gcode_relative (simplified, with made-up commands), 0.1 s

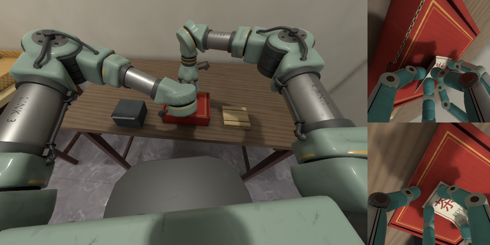R 587 -69 86, 0 0 -100, -98 19 0, 30, tips 0 -23 147, 20 12 147, -20 12 147. L 502 -50 92, 66 -12 -74, 52 78 34, 7, tips 0 12 146, 11 -6 145, -9 -5 146. Base. Camera 102 -7 490, 60 -5 -80, -9 -100 0

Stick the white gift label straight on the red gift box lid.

T1 G91 G1 X-3.3 Y0.8 Z-4.1 A0.0 B0.0 C0.0 S29.5
T2 G91 G1 X-0.8 Y-0.1 Z0.3 A0.0 B0.0 C0.0 S18.6
T2 M100 (middle) -1.0 -0.4 0.0
